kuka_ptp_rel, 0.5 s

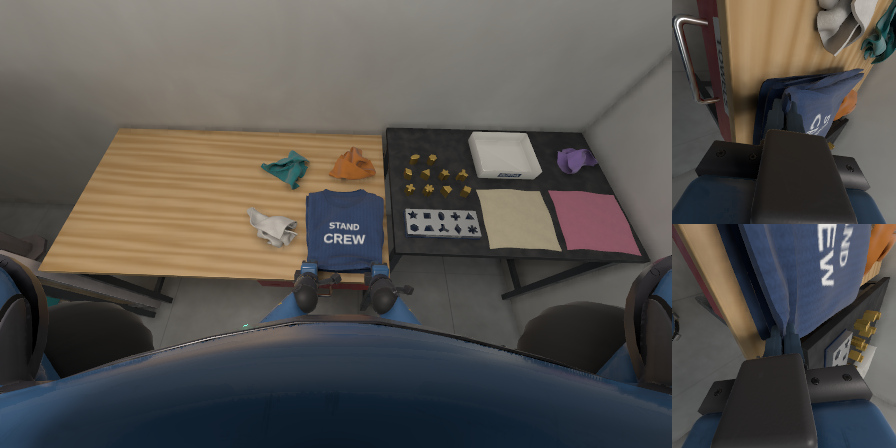R joints -29 -26 99 -33 -40 -40, 376 -137 864, 67 -2 -74, 74 -2 67, 8. L joints -40 -21 95 -37 -45 148, 382 83 863, 67 -1 -74, 74 -2 67, 8. Torso joints 837. Base. Head 0 63. Camera 94 0 1743, 46 0 -89, 0 -100 0

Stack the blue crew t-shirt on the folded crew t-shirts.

R: PTP_REL {A1 -0.19, A2 -0.34, A3 0.52, A4 -0.07, A5 -0.20, A6 0.15}
R: GRIP(30.7)
L: PTP_REL {A1 -0.16, A2 -0.25, A3 0.60, A4 0.29, A5 -0.44, A6 -0.22}
L: GRIP(29.3)
